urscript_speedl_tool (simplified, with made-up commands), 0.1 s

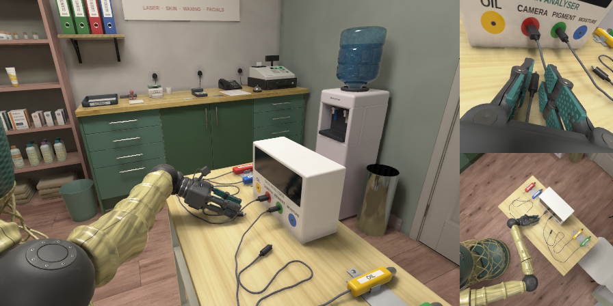R -3 451 673, 90 43 -6, -6 0 -100, 20. Camera 483, -1 37 93, 100 3 0

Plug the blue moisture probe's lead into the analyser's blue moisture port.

speedl(in_tool([0.000, 0.000, 0.000, 0.00, 0.00, 0.00]), a=5)
rq_move(254)
